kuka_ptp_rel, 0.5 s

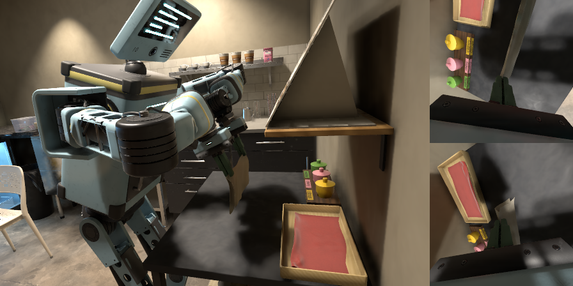R joints 105 35 -87 135 -115 96 9, 392 -106 164, 40 2 -91, -91 2 -40, 2. L joints 126 31 -108 132 73 -76 13, 398 93 163, 38 -3 -92, -92 0 -38, 2. Torso joints 467. Base. Camera 565 -802 438, -28 93 -24, 96 26 -9

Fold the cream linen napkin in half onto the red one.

R: PTP_REL {A1 -0.88, A2 23.81, A3 1.35, A4 4.78, A5 -6.29, A6 -9.74, A7 -16.80}
R: GRIP(0.0)
L: PTP_REL {A1 -0.88, A2 -20.12, A3 2.59, A4 -15.36, A5 -3.29, A6 -2.69, A7 5.61}
L: GRIP(0.0)
SET_torso({t1 -1.0})
